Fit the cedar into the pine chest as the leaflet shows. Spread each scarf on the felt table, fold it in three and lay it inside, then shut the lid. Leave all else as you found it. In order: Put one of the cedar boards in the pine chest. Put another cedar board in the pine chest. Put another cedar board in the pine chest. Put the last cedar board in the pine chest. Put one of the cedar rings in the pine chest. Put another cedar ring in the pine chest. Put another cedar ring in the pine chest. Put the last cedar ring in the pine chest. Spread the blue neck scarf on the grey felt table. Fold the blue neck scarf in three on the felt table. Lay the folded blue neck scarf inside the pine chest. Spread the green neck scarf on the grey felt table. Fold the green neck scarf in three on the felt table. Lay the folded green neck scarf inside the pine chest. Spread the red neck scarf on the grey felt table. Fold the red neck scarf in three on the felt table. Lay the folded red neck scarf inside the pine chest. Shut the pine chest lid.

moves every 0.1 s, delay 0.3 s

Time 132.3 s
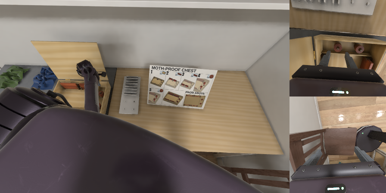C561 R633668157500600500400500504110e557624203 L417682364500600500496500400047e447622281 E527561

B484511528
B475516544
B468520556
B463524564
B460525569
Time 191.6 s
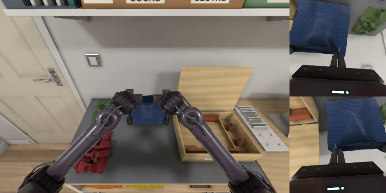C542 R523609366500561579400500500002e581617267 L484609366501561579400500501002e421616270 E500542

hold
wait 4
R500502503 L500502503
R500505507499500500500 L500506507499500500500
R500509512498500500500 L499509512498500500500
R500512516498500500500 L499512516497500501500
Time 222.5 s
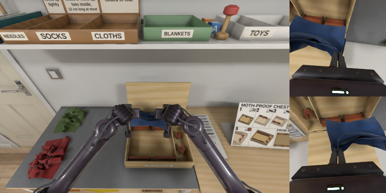C542 R524633360495574567400493500004e575623256 L481633360505574567400506501003e422624257 E500542

hold
hold
hold
hold
hold
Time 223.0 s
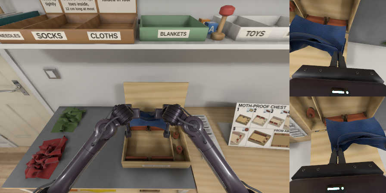C542 R525633360495574567400494500004e579623256 L482633360506574567400507501003e426624257 E500542

hold
hold
hold
hold
hold
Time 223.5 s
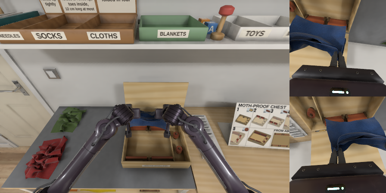C542 R525633360495574567400494500004e578623256 L482633360505574567400506501003e425624258 E500542

hold
hold
R501504499499500500500 L501504499499500500500
R501510499498500499500 L501511499498500500500
R502517499498500499500 L502517499497500501500
R503521499497500499500 L503521500497500501500
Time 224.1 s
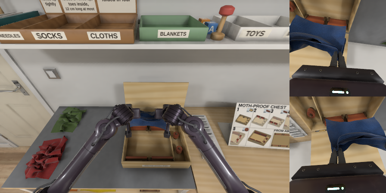C542 R525633360495574567400494500004e578623256 L482633360505574567400506501003e425624258 E500542

R504524499496501499500 L503523500497501501500
R502524499496501499500 L502524500496501501500
R502523501496500499500 L503524500496500501500
R502521503496500499500 L503522502496500501500
R502518505496500499500 L501518505496500501500
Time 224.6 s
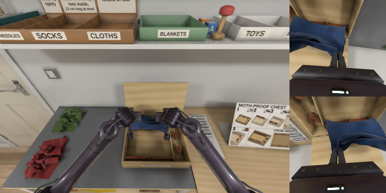C542 R526643360497578563400495501004e580623256 L483643360504577563400505501003e426624258 E500542

R501515508496500499500 L501515508496500501500
R501513511495500499500 L501514511496501501500
R500513512495500499500 L501513512495501501500
R500513510496500500500 L500513510495500501500
R500512508496500499500 L500512508496500501500
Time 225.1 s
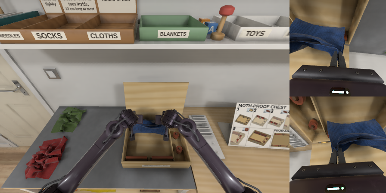C542 R527655363498583556400497501004e577623258 L485654363503582556400503501003e430624260 E500542

R501512502496500499500 L500513503497500501500
R500512497497500499500 L500513497497500501500
R500514492497500499500 L499513492497500501500
R500514489497500499500 L500513489497500501500
R500514485497500499500 L499513487497500501500
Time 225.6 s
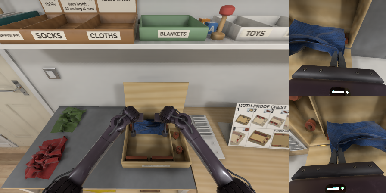C543 R528662368500587549400499501004e571622263 L485662368502587549400501501003e436623264 E500542

R500513484497500500500 L499513484496500500500
R500512484496500500500 L500513483496500500500
R500512484496500500500 L500513484497500500500
R499513484497500500500 L499513484497500500500
R499513483497500500500 L499513484496500500500
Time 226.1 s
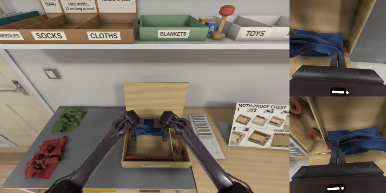C542 R528670362500590544400500501004e572623260 L485670363500590544400500501003e437624262 E500542

R500512484497500500500 L500512483496500500500
R500513484496500500500 L500512483497500500500
R500513484497500500500 L499513484497500500500
R499513483497500500500 L499513484497500500500
R500512484497500500500e503500496 L500513484497500500500
